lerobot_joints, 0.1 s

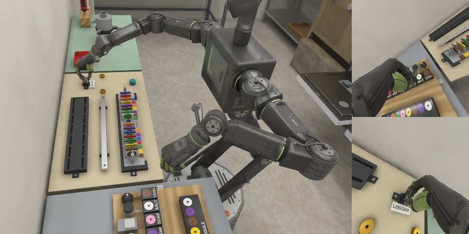R joints 77 54 -91 72 -119 48 -135, 621 -407 47, 0 0 -100, 97 -25 0, 12, tips 15 34 125, 24 60 126, 6 61 125, -9 40 66, -21 39 60. L joints 72 96 -62 132 -105 67 -140, 382 363 206, 1 0 -100, -100 0 -1, 0, tips 15 -42 124, 24 -50 125, 6 -50 125, -10 -42 60, -22 -40 55. Torso joints 444. Base. Camera 594 897 947, -27 -69 -67, -96 28 9
{"right_j1.pos": 77.4, "right_j2.pos": 54.3, "right_j3.pos": -90.6, "right_j4.pos": 71.8, "right_j5.pos": -119.4, "right_j6.pos": 47.8, "right_j7.pos": -135.2, "right_grip.pos": 12, "right_thumb_x.pos": 15.1, "right_thumb_y.pos": 33.7, "right_thumb_z.pos": 124.7, "right_index_x.pos": 24.0, "right_index_y.pos": 59.7, "right_index_z.pos": 125.6, "right_middle_x.pos": 5.8, "right_middle_y.pos": 61.4, "right_middle_z.pos": 125.4, "right_ring_x.pos": -9.5, "right_ring_y.pos": 40.2, "right_ring_z.pos": 66.3, "right_little_x.pos": -21.0, "right_little_y.pos": 39.1, "right_little_z.pos": 60.0, "left_j1.pos": 71.9, "left_j2.pos": 95.6, "left_j3.pos": -61.9, "left_j4.pos": 131.6, "left_j5.pos": -105.3, "left_j6.pos": 66.6, "left_j7.pos": -139.6, "left_grip.pos": 0, "left_thumb_x.pos": 14.9, "left_thumb_y.pos": -41.9, "left_thumb_z.pos": 124.1, "left_index_x.pos": 24.2, "left_index_y.pos": -50.0, "left_index_z.pos": 125.3, "left_middle_x.pos": 5.8, "left_middle_y.pos": -49.9, "left_middle_z.pos": 125.0, "left_ring_x.pos": -9.8, "left_ring_y.pos": -41.5, "left_ring_z.pos": 60.4, "left_little_x.pos": -21.6, "left_little_y.pos": -40.3, "left_little_z.pos": 54.7, "t1.pos": 444.3, "forward.pos": 0.0, "left.pos": 0.0, "turn_left.pos": 0.0}

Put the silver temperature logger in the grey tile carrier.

{"right_j1.pos": 78.0, "right_j2.pos": 54.7, "right_j3.pos": -90.3, "right_j4.pos": 72.3, "right_j5.pos": -119.0, "right_j6.pos": 48.5, "right_j7.pos": -135.5, "right_grip.pos": 0, "right_thumb_x.pos": 16.1, "right_thumb_y.pos": 44.6, "right_thumb_z.pos": 121.7, "right_index_x.pos": 23.0, "right_index_y.pos": 57.7, "right_index_z.pos": 124.6, "right_middle_x.pos": 5.8, "right_middle_y.pos": 57.0, "right_middle_z.pos": 123.8, "right_ring_x.pos": -9.5, "right_ring_y.pos": 40.2, "right_ring_z.pos": 63.3, "right_little_x.pos": -21.1, "right_little_y.pos": 39.1, "right_little_z.pos": 57.0, "left_j1.pos": 71.9, "left_j2.pos": 95.7, "left_j3.pos": -61.9, "left_j4.pos": 131.7, "left_j5.pos": -105.3, "left_j6.pos": 66.5, "left_j7.pos": -139.6, "left_grip.pos": 0, "left_thumb_x.pos": 14.9, "left_thumb_y.pos": -43.7, "left_thumb_z.pos": 122.8, "left_index_x.pos": 23.2, "left_index_y.pos": -49.0, "left_index_z.pos": 125.2, "left_middle_x.pos": 5.6, "left_middle_y.pos": -48.8, "left_middle_z.pos": 124.5, "left_ring_x.pos": -9.8, "left_ring_y.pos": -41.6, "left_ring_z.pos": 60.4, "left_little_x.pos": -21.3, "left_little_y.pos": -40.3, "left_little_z.pos": 54.8, "t1.pos": 444.3, "forward.pos": 0.0, "left.pos": 0.0, "turn_left.pos": 0.0}
